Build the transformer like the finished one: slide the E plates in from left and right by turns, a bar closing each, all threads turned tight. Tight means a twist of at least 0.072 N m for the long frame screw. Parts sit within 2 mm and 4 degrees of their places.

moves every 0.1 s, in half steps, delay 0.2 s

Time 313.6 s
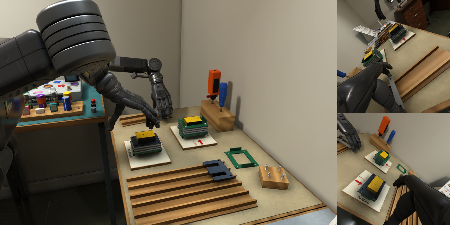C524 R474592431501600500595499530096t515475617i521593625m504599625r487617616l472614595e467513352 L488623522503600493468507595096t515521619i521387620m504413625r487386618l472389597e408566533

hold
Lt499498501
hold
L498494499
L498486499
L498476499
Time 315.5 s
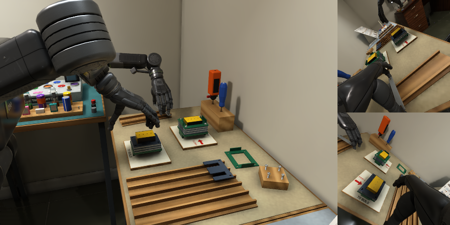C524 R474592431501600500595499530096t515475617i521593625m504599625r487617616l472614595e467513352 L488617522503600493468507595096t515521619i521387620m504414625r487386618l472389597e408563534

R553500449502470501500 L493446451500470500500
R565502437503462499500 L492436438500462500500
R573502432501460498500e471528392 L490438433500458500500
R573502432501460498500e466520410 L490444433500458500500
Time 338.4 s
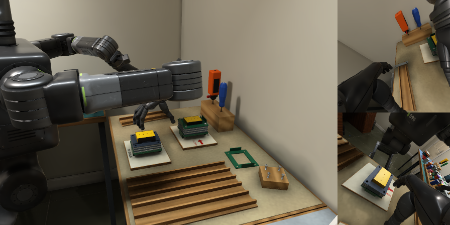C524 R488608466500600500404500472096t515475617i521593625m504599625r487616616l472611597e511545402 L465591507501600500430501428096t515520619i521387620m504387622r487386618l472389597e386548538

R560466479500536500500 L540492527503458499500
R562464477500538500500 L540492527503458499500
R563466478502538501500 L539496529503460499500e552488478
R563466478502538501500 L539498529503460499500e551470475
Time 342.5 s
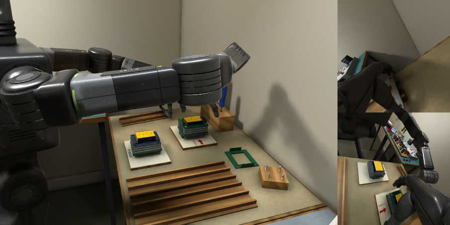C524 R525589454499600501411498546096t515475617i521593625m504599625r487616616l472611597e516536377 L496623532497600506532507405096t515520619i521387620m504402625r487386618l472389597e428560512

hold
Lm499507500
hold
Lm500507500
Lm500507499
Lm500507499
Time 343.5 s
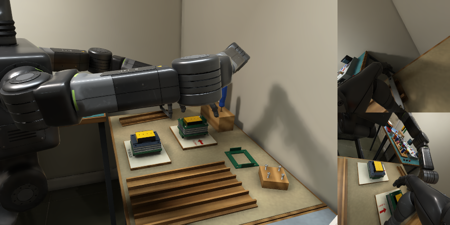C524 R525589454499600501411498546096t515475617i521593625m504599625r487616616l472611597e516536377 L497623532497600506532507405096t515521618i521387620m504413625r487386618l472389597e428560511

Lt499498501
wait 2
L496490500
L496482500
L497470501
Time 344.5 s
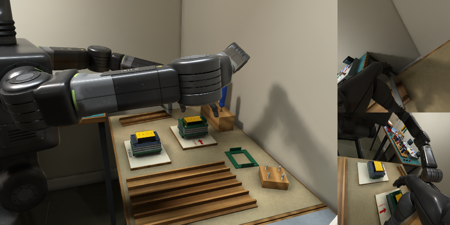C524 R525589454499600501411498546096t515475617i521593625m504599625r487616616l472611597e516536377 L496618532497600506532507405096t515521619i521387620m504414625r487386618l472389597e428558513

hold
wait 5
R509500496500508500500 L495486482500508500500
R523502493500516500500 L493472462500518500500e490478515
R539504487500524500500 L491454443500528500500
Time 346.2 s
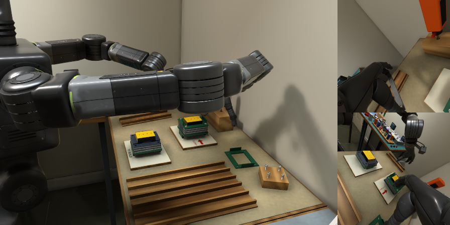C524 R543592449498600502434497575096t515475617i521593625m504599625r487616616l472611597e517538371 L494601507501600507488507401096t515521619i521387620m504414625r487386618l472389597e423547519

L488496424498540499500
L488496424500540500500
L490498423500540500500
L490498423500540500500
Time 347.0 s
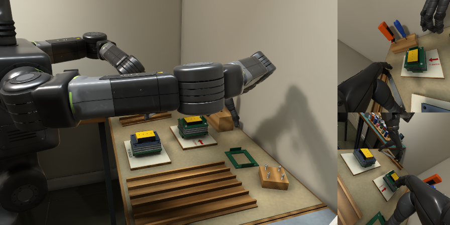C524 R544592448499600502436497577096t515475617i521593625m504599625r487616616l472611597e517538371 L491600476504600506437507423096t515521619i521387620m504414625r487386618l472389597e425545517

L488504424500540500500
L488508424498542499500
L488512424497540501500e516502482
L490514423498542499500
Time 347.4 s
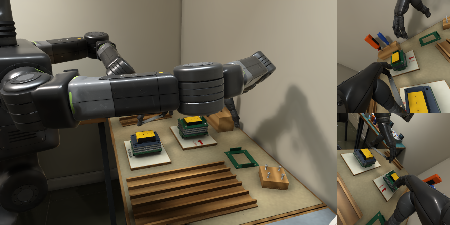C524 R544592448499600502436497577096t515475617i521593625m504599625r487616616l472611597e517538371 L489601461506600505418507443096t515521619i521387620m504414625r487386618l472389597e428545514

L490512425500540500500
L490510437500534500500
L492508453500526500500
L494504472498514499500
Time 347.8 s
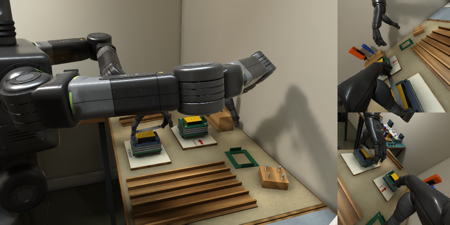C524 R544592448499600502436497577096t515475617i521593625m504599625r487616616l472611597e517538371 L487604446506600503405507468096t515521619i521387620m504414625r487386618l472389597e431546510

L497500486498508499500
L497498498
L497498501
hold
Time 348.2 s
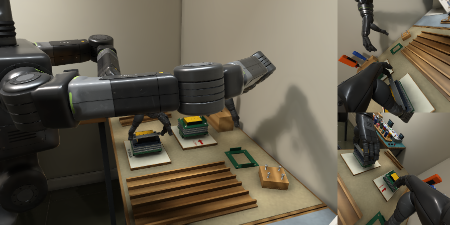C524 R544592448499600502436497577096t515475617i521593625m504599625r487616616l472611597e517538371 L487605439507600502402507480096t515521619i521387620m504414625r487386618l472389597e433547508

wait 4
L496514500
L494530501
L493536503
L495528504e498512503
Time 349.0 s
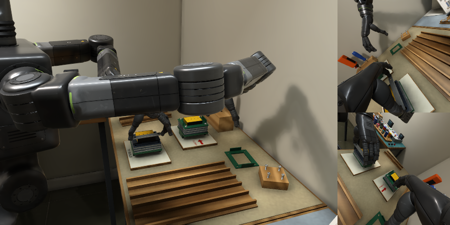C524 R544592448499600502436497577096t515475617i521593625m504599625r487616616l472611597e517538371 L487606439507600501402507481096t515521619i521387620m504414625r487386618l472389597e433547508

L495516504
L497504505
hold
hold
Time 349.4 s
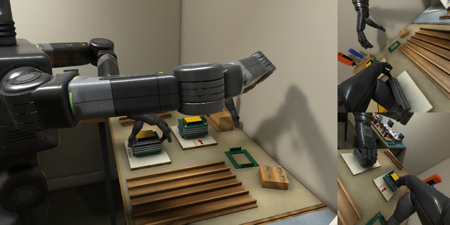C524 R544592448499600502436497577096t515475617i521593625m504599625r487616616l472611597e517538371 L486612440507600501402507481096t515521619i521387620m504414625r487386618l472389597e432551508

hold
Lt500499500m500493500
Lt500499500
Lt500501500m500493500
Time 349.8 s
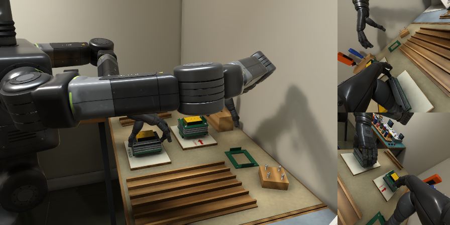C524 R544592448499600502436497577096t515475617i521593625m504599625r487616616l472611597e517538371 L486612440507600501402507481096t515521619i521387620m504413625r487386618l472389597e432550509

Lt500501500m500493500
Lm500494500
hold
Lm500499500
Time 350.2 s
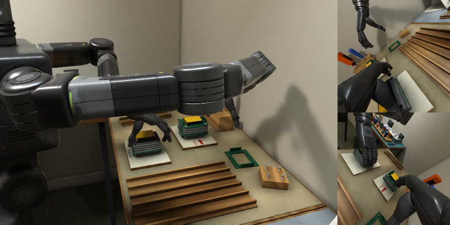C524 R544592448499600502436497577096t515475617i521593625m504599625r487616616l472611597e517538371 L486612440507600501402507481096t515521619i521387620m504403625r487386618l472389597e432550509

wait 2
R510486495500508500500t500507503i500518496m500514497r500496503l500499500 L496492500
R527474491500518500500t500506502i500520495m500515496r500498502l499500500 L494482501
R545468485500528500500i500515495 L496460510
R549478481500532500500l499503498 L502442523
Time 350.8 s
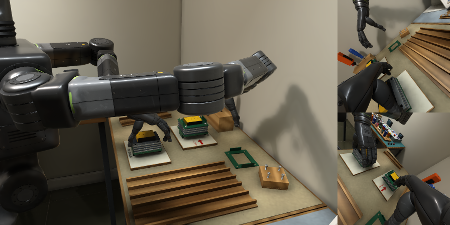C524 R546591448499600502438497579096t515478618i521604624m504606624r487615617l472609599e517538370 L486611440507600501402507481096t515521619i521387620m503401625r487386618l472389597e432550509

R552500481500534500500 L512426548499500502500e470452536
R548524483500530500500e500510496 L520420569e458446544
R538562488500524500500e503526499 L526432590e446456549
R527588491501518498500l501500500e505540503 L529452596
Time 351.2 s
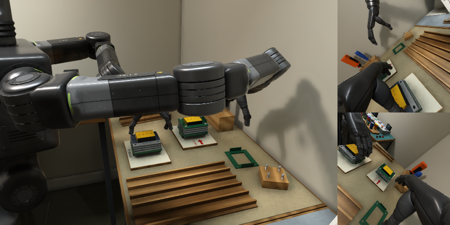C524 R556589444499600503456497590096t515481619i521613620m504613622r487614618l471611597e517537368 L487600446506600501402506481096t515521619i521387620m503401625r487386618l472389597e429544512

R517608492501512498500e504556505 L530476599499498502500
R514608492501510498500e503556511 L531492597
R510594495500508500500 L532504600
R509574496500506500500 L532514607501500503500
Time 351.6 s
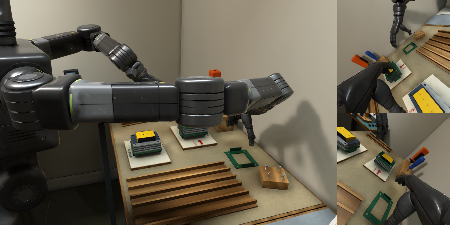C524 R562607442499600503467497594096t515481619i521613620m504613622r487614618l472612597e517544369 L493592465505600500402505480096t515521619i521387620m503401625r487386618l472389597e419538522

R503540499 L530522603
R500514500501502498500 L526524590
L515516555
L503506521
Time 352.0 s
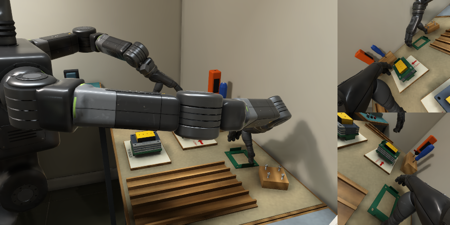C524 R563620442499600503470496595096t515481619i521613620m504613622r487614618l472612597e517553371 L500595485503600500402503480096t515521619i521387620m503401625r487386618l472389597e412541527

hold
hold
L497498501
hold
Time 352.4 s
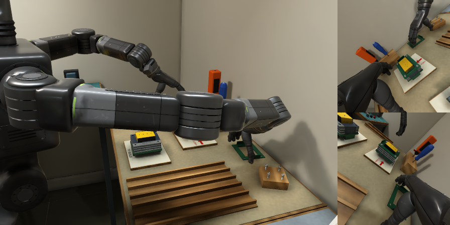C524 R564620442499600504471496596096t515481619i521613620m504613622r487614618l472612597e517553371 L502597489503600501402503480096t515521619i521387620m503401625r487386618l472389597e410543529

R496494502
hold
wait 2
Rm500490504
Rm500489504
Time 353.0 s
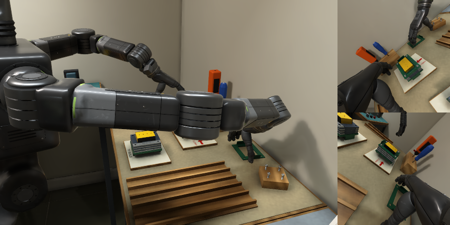C524 R564619442499600504471496596096t515481619i521613620m504613622r487614618l472612597e517553371 L502597489503600501402503480096t515521619i521387620m503401625r487386618l472389597e410543529

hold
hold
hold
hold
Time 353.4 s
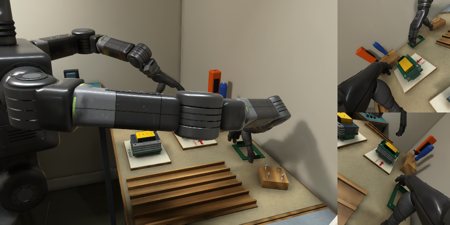C524 R564619442499600504471496596096t515481619i521613620m504603625r487614618l472612597e517553371 L502597489503600501402503480096t515521619i521387620m503401625r487386618l472389597e410543529

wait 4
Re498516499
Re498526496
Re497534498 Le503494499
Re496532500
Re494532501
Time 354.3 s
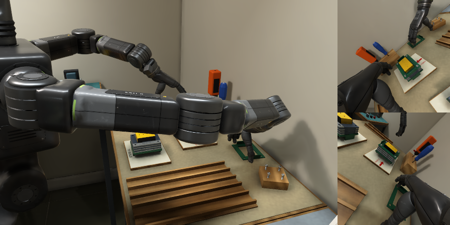C524 R563619442499600504471496596096t515481619i521613620m504603626r487614618l472612597e517555370 L502597489503600501402503480096t515521619i521387620m503401625r487386618l472389597e410543529

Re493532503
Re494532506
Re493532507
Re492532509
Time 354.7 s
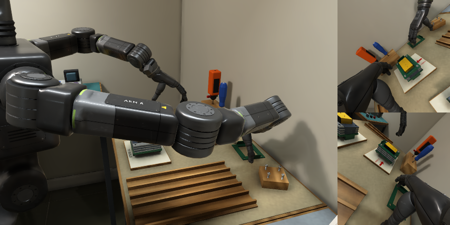C524 R564619442499600504471496596096t515481619i521613620m504603626r487614618l472612597e516561370 L502597489503600501402503480096t515521619i521387620m503401625r487386618l472389597e410542529

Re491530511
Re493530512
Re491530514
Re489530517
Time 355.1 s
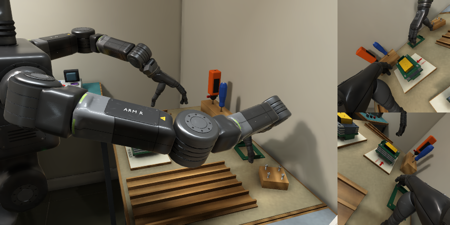C524 R564619442499600504471496596096t515481619i521613620m504603626r487614618l472612597e514567371 L502597489503600501402503480096t515521619i521387620m503401625r487386618l472389597e410542529

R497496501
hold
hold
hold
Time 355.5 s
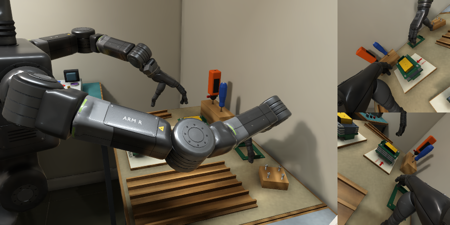C524 R564619442499600504471496596096t515481619i521613620m504603626r487614618l472612597e512573373 L502597489503600501402503480096t515521619i521387620m503401625r487386618l472389597e410542529

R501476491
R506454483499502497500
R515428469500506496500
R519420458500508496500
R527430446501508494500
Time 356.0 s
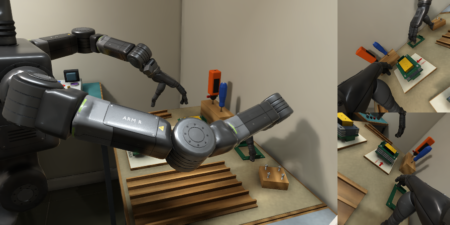C524 R564616440500600504471496596096t515481619i521613620m504603626r487614618l472612597e513571371 L502597489503600501402503480096t515521619i521387620m503401625r487386618l472389597e410542529

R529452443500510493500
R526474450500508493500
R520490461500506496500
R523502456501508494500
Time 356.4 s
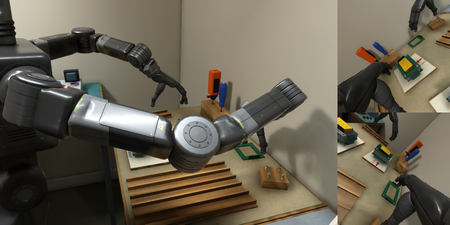C524 R570603431504600504476497597096t515481619i521613620m504603626r487614618l472612597e514567364 L502597489503600501402503480096t515521619i521387620m503401625r487386618l472389597e410542529

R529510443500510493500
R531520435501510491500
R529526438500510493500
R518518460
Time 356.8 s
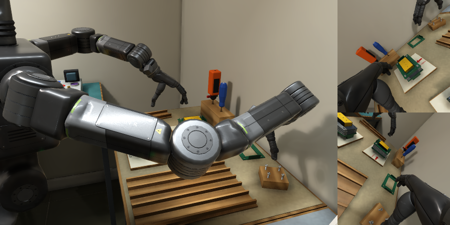C524 R575603421508600504482497598096t515481619i521613620m504603626r487614618l472612597e514566358 L502597490503600501402503480096t515521619i521387620m503401625r487386618l472389597e410542529

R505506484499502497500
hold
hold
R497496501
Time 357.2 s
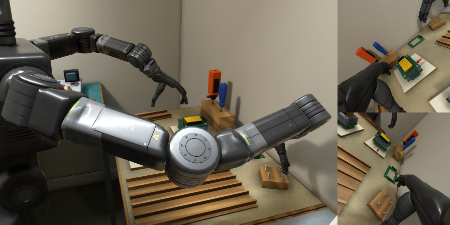C524 R580607413512599504486498599096t515481619i521613620m504603626r487614618l472612597e512567354 L502597489503600501402503480096t515521619i521387620m503401625r487386618l472389597e410542529

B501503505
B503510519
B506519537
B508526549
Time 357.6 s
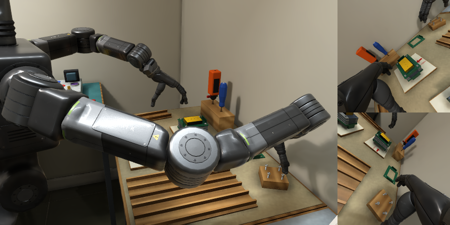C524 R580607414512599504486498599096t515481619i521613620m504603626r487614618l472612597e513568355 L501597490503600501402503480096t515521619i521387620m503401625r487386618l472389597e409542529

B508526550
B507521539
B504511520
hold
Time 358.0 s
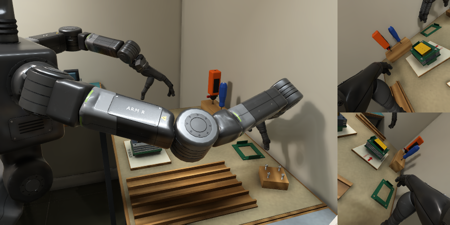C524 R574607447511599505473498596096t515481619i521613620m504603626r487614618l472612597e515568379 L486597513503600501405503467096t515521619i521387620m503401625r487386618l472389597e390542539

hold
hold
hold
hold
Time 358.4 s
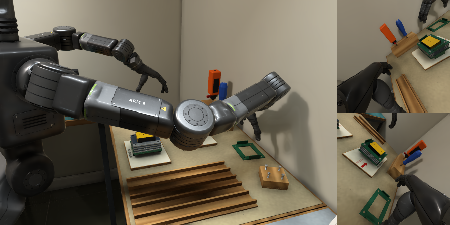C524 R572607455511599506470498595096t515481619i521613620m504603626r487614618l472612597e515568386 L482597517503600501407504465096t515521619i521387620m503401625r487386618l472389597e385542542

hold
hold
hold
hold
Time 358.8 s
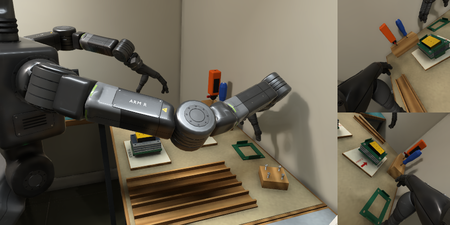C524 R572607456511599506470498595096t515481619i521613620m504603626r487614618l472612597e515568386 L482597518503600501407503464096t515521619i521387620m503401625r487386618l472389597e385542541

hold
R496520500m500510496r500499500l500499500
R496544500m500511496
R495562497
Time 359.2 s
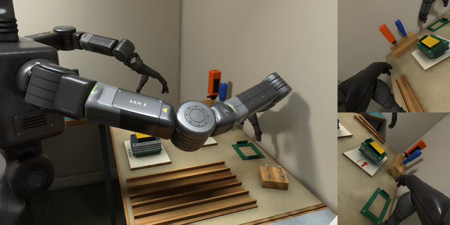C524 R572607455511599506470498595096t515481619i521613620m504603626r487614618l472612597e515568386 L482597518503600501407503464096t515521619i521387620m503401625r487386618l472389597e385542541

R498558496r500501500
R497538498r500501500
Rl500500501
hold
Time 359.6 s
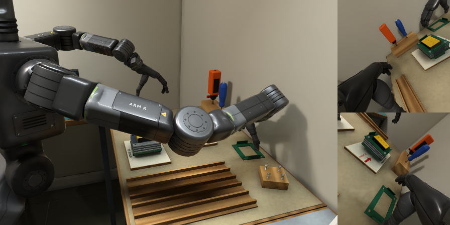C524 R572618455511599506470498595096t515481619i521613620m504613622r487614618l472610597e514572386 L482597518503600501407503464096t515521619i521387620m503401625r487386618l472389597e385542541

Rl499500500
hold
Rl500501499
hold
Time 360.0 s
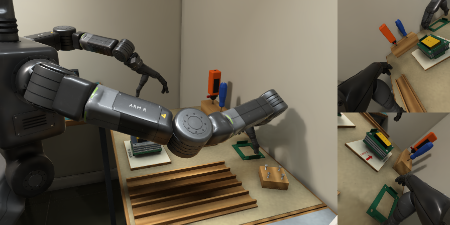C524 R572620455511599506470498595096t515481619i521613620m504613622r487614618l472611598e513573387 L482597518503600501407503464096t515521619i521387620m503401625r487386618l472389597e385542541

hold
Rm500489504
hold
hold
hold
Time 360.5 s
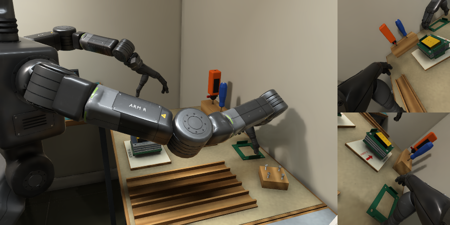C524 R572620455511599506470498595096t515481619i521613620m504611622r487614618l473609599e513573387 L482597518503600501407503464096t515521619i521387620m503401625r487386618l472389597e385542541

hold
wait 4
R498510499
R498522499
R498528499
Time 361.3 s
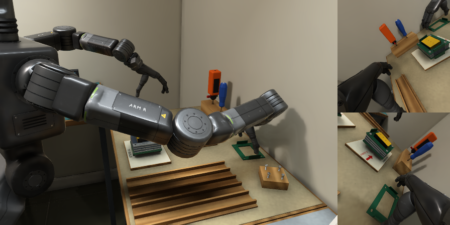C524 R572620455511599506470498595096t515481619i521613620m504602626r487614618l472610599e513573387 L482597518503600501407503464096t515521619i521387620m503401625r487386618l472389597e385542541

R498522499
R497512501
hold
hold
